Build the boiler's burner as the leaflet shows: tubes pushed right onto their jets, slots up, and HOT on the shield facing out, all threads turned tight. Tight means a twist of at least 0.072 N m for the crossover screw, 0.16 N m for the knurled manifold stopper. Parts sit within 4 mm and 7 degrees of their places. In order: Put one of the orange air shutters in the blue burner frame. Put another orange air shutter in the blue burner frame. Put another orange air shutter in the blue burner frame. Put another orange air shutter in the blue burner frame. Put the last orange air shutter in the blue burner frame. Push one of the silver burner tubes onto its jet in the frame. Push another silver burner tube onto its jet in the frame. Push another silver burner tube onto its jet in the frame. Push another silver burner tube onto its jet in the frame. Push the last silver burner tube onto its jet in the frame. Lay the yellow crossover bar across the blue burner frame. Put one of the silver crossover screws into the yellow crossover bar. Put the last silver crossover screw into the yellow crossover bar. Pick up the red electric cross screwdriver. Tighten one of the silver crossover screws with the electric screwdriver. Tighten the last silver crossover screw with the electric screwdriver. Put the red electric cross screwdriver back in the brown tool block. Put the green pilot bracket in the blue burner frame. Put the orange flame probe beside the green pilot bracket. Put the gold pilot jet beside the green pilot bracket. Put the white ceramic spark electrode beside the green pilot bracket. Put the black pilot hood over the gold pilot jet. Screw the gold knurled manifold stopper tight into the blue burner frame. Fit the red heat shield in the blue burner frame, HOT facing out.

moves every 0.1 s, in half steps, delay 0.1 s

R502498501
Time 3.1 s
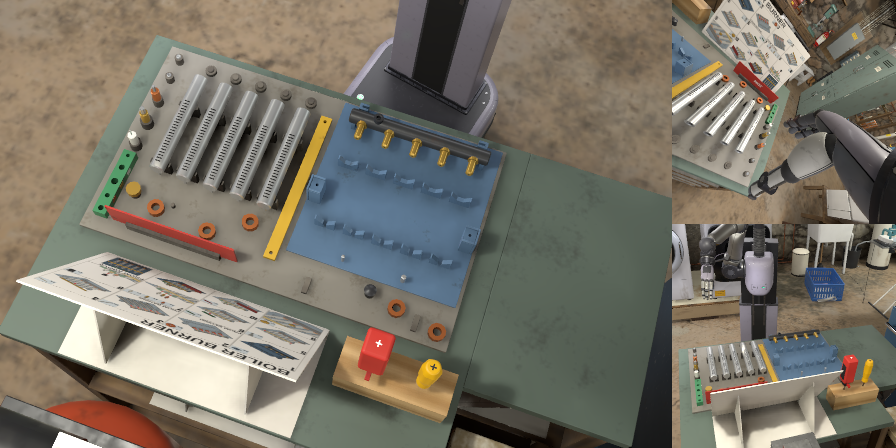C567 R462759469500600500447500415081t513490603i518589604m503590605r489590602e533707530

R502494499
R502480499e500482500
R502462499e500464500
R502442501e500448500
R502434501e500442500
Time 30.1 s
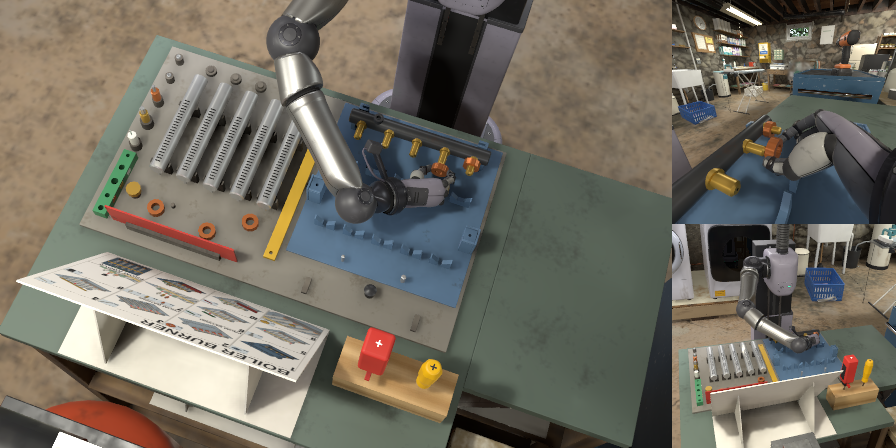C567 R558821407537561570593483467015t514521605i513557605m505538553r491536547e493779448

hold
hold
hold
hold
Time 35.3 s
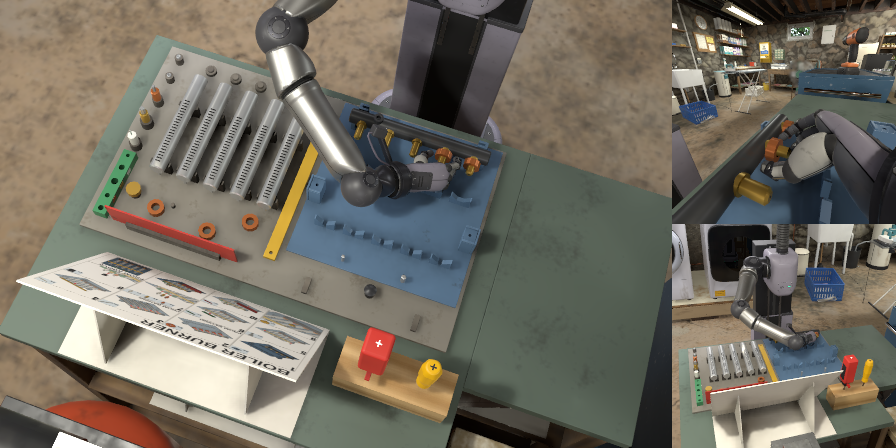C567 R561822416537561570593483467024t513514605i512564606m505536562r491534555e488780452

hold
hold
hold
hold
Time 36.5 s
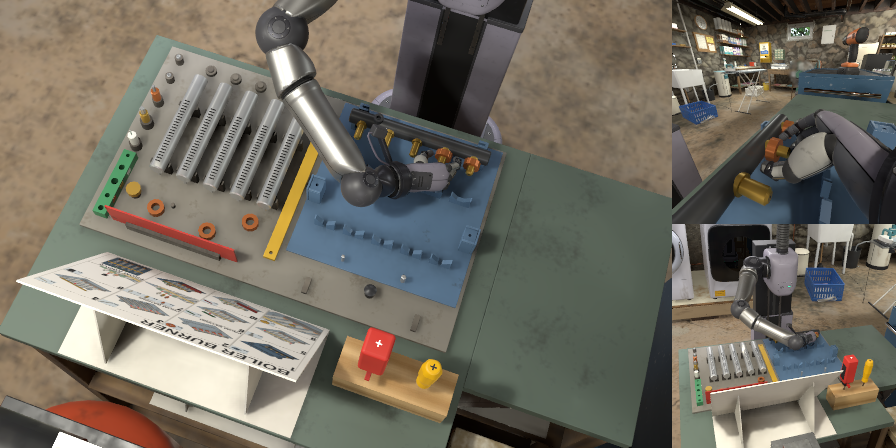C567 R561822416537561570593483467024t513514605i512564606m505536562r491534555e488780452

R500482494
R496466486t500498500
R492452479498502501500e495482496
R480440475494510505500
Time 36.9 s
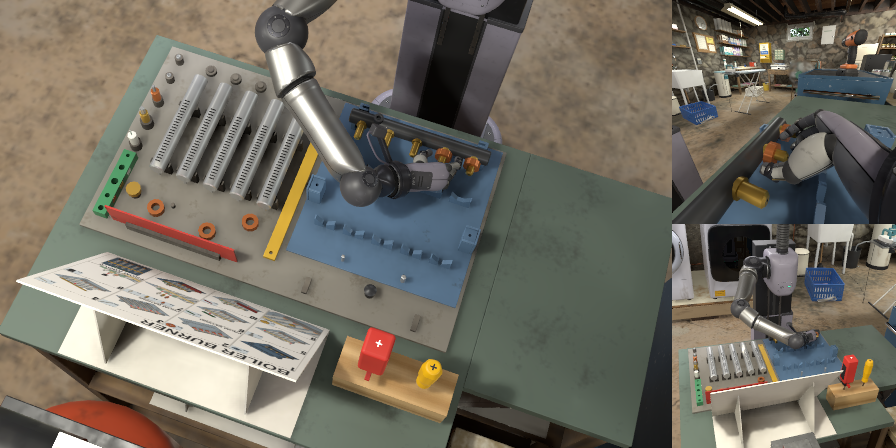C567 R560818414537561570593483467027t513513605i512567606m505536562r491534555e488778451

R466438473488522507500
R447446476479540515500
R430458477471558521500
R412474479464572529500
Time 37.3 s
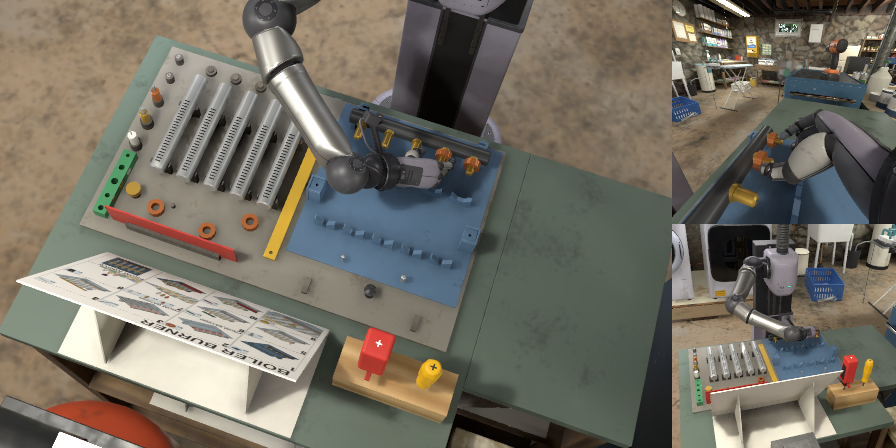C567 R553810409544570557587485452027t513512605i512567606m505536562r491534555e479771458

R404484480463582535500e418444622
R400490479465586542500e434442620
R400492477468588545500
R403492476473586548500
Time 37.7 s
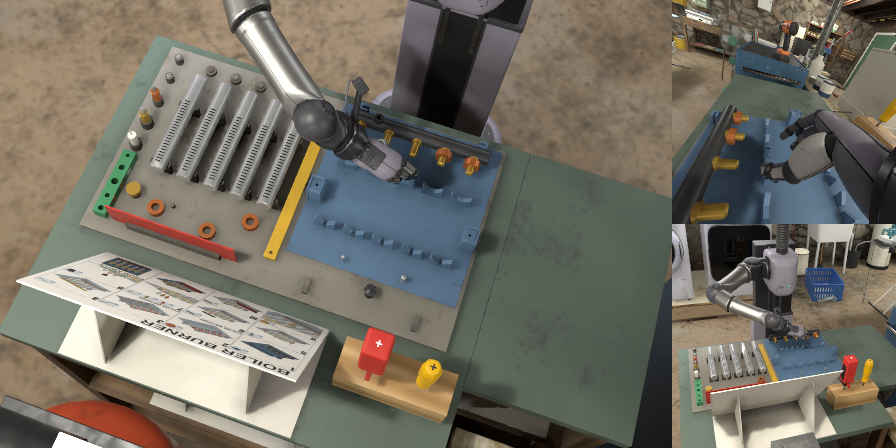C567 R537809405544587521559489420027t513512605i512567606m505536562r491534555e468762477

R407492475479584550500
R410494474485584552500
R408494471491586554500
R406494466496590555500
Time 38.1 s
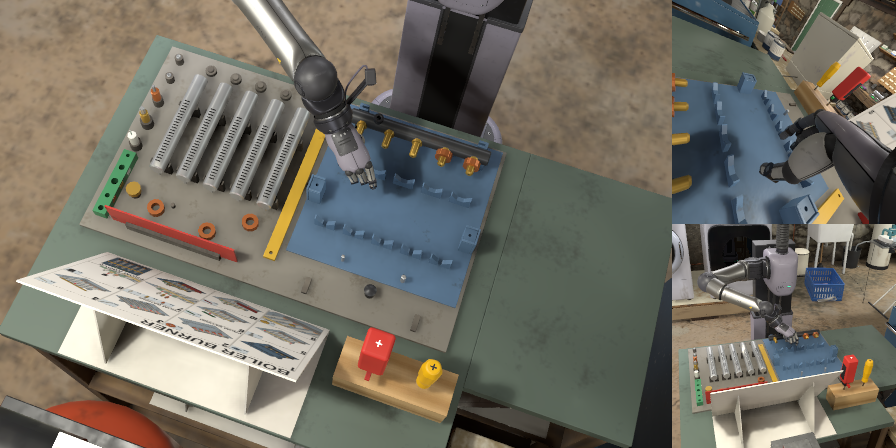C567 R521809401521598498521493402027t513512605i512567606m505536562r491534555e465753485

R403494461502592557500
R402496459508592557500
R400496456515592556500
R400498458524592555500
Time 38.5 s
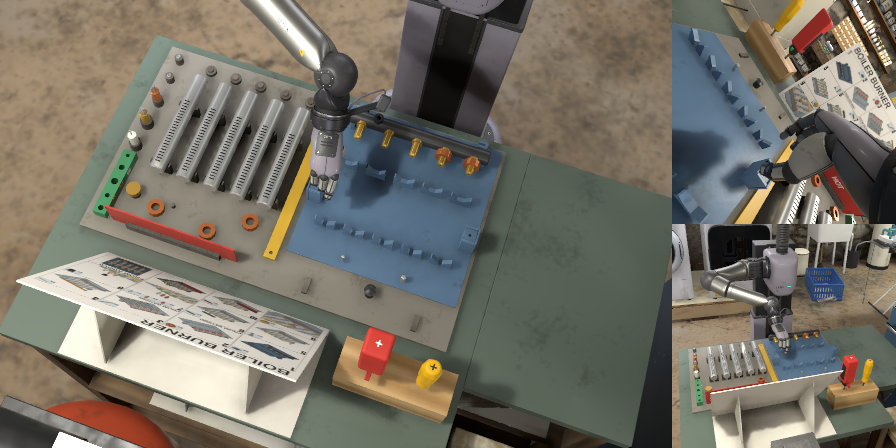C567 R505809395490600499473496404027t513512605i512567606m505536562r491534555e468749475

R400498458530592553500
R400500458536590548500
R400500458541590543500e587506380
R407510462542584535500e591526389
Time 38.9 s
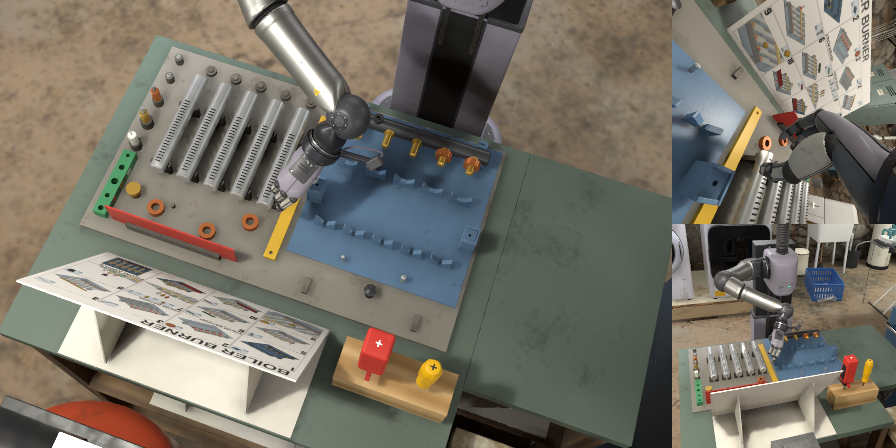C567 R487809389471592526431498427027t513512605i512567606m505536562r491534555e479746457

R420522468540576528500
R440536478532558520500
R460546486525542514500
R479546494
